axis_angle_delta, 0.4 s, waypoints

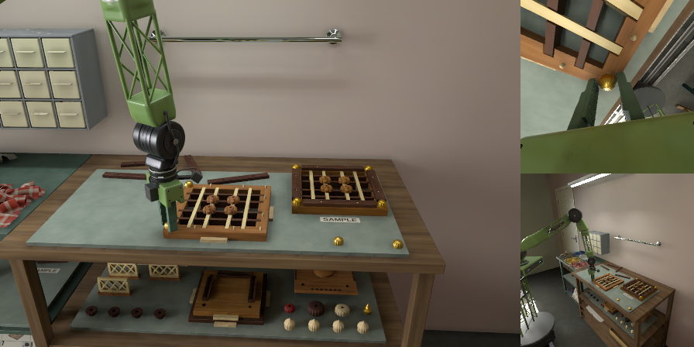R 770 106 36, 0 0 -100, -16 -99 0, 32. Base. Camera 274 -727 625, 63 65 -42, 71 -70 -1

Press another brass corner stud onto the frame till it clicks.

position: 2.2 -2.6 3.0; rotation: 0.33 -0.68 -0.66 0.1
base: 0.0 0.0 0.0
